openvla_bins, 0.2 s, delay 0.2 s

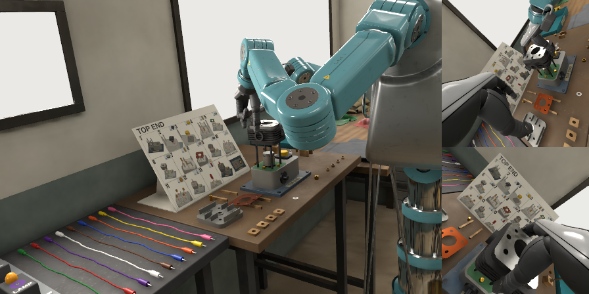R 157 -53 1267, 7 96 29, -82 -11 56, 96, tips 16 -8 123, 21 109 121, 4 106 125. L 79 -58 1040, 10 96 27, 37 21 -90, 40, tips 15 -9 125, 15 -84 125, 6 -43 74. Base. Camera 498, -10 -96 -26

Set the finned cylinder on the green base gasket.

126 126 130 129 132 129 227 128 128 128 128 128 128 128 128 128 128 128 128 128 128 128 106 128 128 128 128 128 128 128 128 128 128 128 128
